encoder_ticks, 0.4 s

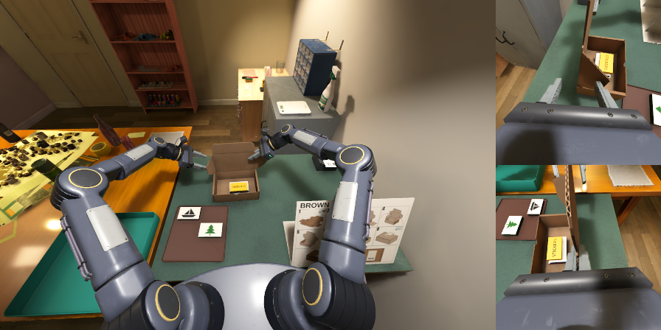R joints 21 64 36 59 -3 60 -93, 640 -85 180, 6 76 -64, 100 -3 6, 2. L joints 26 60 31 62 4 59 -99, 640 150 170, 14 -75 -64, -99 -12 -7, 64. Torso joints 519. Base. Head -6 48. Camera 52 -8 781, 66 -7 -74, -10 -99 0
2290,2777,2461,2720,2018,2732,985,2,2347,2736,2404,2749,2093,2716,919,64,519,0,0,2048,1980,2593

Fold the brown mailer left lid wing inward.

2290,2775,2460,2724,2018,2723,988,4,2273,2792,2405,2669,2068,2789,909,59,518,0,0,2048,1982,2593
